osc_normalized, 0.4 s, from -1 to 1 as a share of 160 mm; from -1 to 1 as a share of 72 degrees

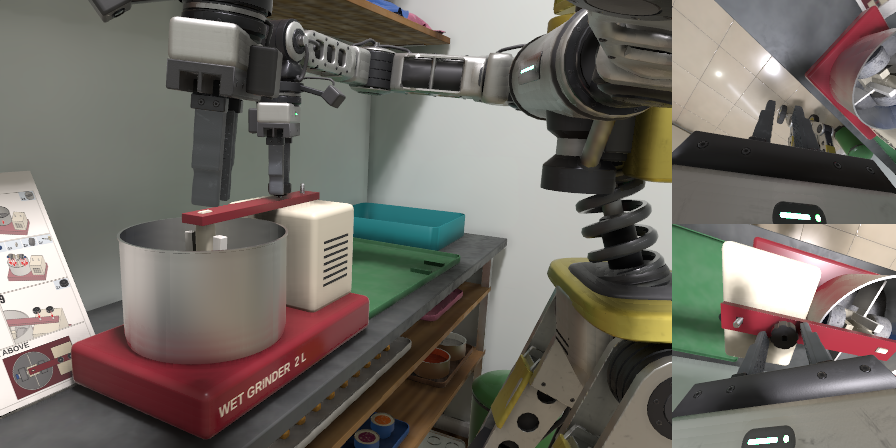R 455 -43 247, 0 0 -100, -7 100 0, 45. L 422 330 291, 9 1 -100, 10 -100 0, 25. Base. Camera 269 735 348, 12 -97 -20, -99 -13 3

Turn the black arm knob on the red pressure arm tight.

[0.000, 0.000, 0.000, 0.002, -0.001, 0.444, 0.89, 0.000, 0.000, 0.000, 0.000, 0.000, 0.000, 0.55, 0.000, 0.000, 0.000]
